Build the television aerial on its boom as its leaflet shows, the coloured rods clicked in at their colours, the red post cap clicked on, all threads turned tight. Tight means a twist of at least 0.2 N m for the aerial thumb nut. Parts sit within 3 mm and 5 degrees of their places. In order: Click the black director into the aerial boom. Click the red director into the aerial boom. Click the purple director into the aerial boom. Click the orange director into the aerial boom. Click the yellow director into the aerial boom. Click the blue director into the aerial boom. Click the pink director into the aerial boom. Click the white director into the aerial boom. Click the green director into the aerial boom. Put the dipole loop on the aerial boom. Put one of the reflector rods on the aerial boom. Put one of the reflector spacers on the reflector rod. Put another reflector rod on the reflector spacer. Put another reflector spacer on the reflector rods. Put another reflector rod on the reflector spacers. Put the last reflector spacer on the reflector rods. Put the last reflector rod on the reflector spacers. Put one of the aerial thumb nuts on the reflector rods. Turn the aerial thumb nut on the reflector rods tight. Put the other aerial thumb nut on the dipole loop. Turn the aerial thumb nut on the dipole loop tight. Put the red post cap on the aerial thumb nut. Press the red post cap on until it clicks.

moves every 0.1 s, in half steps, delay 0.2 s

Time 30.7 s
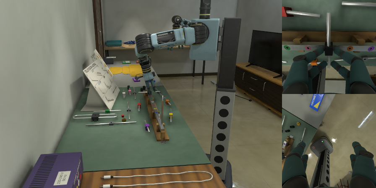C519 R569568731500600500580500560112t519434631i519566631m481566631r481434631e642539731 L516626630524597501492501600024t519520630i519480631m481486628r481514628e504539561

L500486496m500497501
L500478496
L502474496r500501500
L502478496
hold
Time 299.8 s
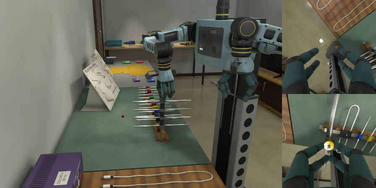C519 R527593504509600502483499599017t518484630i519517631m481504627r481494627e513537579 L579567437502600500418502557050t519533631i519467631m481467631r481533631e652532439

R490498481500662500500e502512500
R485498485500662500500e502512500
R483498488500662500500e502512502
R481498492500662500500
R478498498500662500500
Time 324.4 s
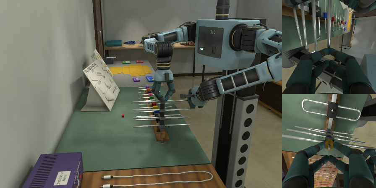C519 R523593499502600492597500525016t518484630i519517631m481504626r481494627e513539580 L559596503493550586496413550000t519505630i519493630m481495632r481506631e624532429

Lt500493497i500511495m500515493r500486493
Lt500496498i500506497m500510495r500491495
Lr500491496
hold
Lt500496498i500507497m500511495r500489495
R502496502 Lt500495498i500508496m500512494r500488494
Lt500494497i500510495m500513493r500486493
Lt500493497i500511495m500514493r500485493
Li500511495m500515493
Lt500492497i500512495m500516492r500484492
Lt500491496i500514493m500517491r500483491
Lt500490495i500515492m500519490r500481490
R502496504500502500500 Lt500492496i500513494m500515492r500484492
R500496504500506500500 Lt500493497i500511495m500514493r500486493
R500496502500512500500 Lt500493496i500512494m500515492r500485492
R498496502500516502500 Lt500492496i500513494m500516492r500484492
R498496502500518502500 Lt500491496i500515493m500517491r500482491
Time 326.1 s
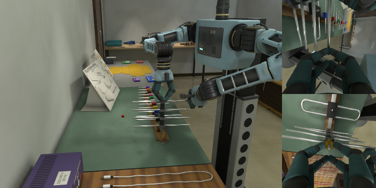C519 R523593499502600492597500524016t518484630i519517631m481504626r481494627e513539580 L559596503493550586496413550000t519504630i519493630m481495631r481506631e624532429

R500496502500518502500 Lt500490495i500516492m500519490r500481490
R500496502500518500500 Lt500489495i500517491m500520489r500480489
R498496502500516500500
R498496502500516500500
R498496502500516500500 Lt500489494
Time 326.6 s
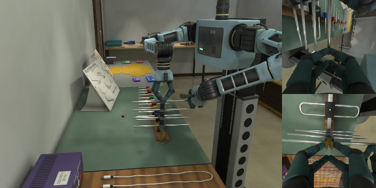C519 R523593499501600492599500513016t518484630i519517631m481504626r481494627e513540580 L559596503493550586496413550000t519505630i519494630m481495631r481506631e624532429

R498496502500518502500
R498496504500520502500
R498496504500524500500
R498496504500528500500
R498496504500530500500
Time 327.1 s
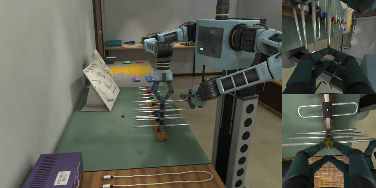C519 R522593499500600491600500501016t518484630i519517631m481504626r481494627e513540580 L559596503493550586496413550000t519504630i519494630m481495631r481506631e624532429

R498496504500530500500
R496496504500530500500
R496496504500530500500
R496496504500530502500
R498496504500530502500 Lt500490495i500515492m500518490r500482490
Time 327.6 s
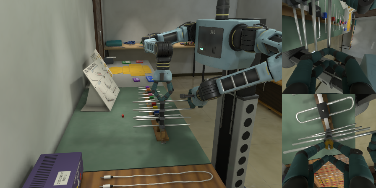C519 R521593499499600491598500482016t518484630i519517631m481504626r481494627e513540580 L559596503493550586496413550000t519504630i519494630m481495631r481506631e624532429

R498496504500528500500 Lt500493496i500512494m500515492r500485492
R498496504500528500500 Lt500492496i500513493m500516491r500483491
R498496504500530500500 Lt500491496i500515493m500518491r500482491
R497496506500530500500 Lt500490495i500516492m500519490r500481490
R497496506500530500500 Lt500489495i500517491m500520489r500480489
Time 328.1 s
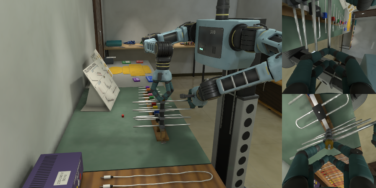C519 R520593499497600492593500463016t518484630i519517631m481504626r481494627e513540580 L559596503493550586496413550000t519505630i519494630m481495631r481506631e624532429

R497496506500530500500
R497496506500530500500
R497496506502530500500t501531482i499453462
R497496506502530500500
R497496506502530500500
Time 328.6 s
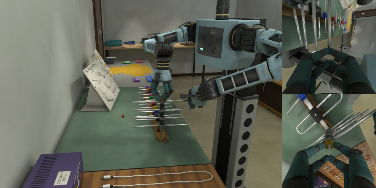C519 R520593500495600492584499445016t518484630i519517631m481504626r481494627e513541581 L559596503493550586496413550000t519504630i519494630m481495631r481506631e624532429

R497496506500530500500
R497496506500530500500
R497496508500530500500
R497496508500530500500
R497496508500528500500
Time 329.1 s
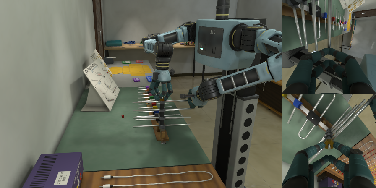C519 R519593500494600494571500430016t519484630i519517631m481504626r481494627e513541580 L559596503493550586496413550000t519504630i519494630m481495631r481506631e624532429

R497496508500528500500
R499496508500530500500
R499496508500530500500
R499496506500528500500
R499496506500520500500
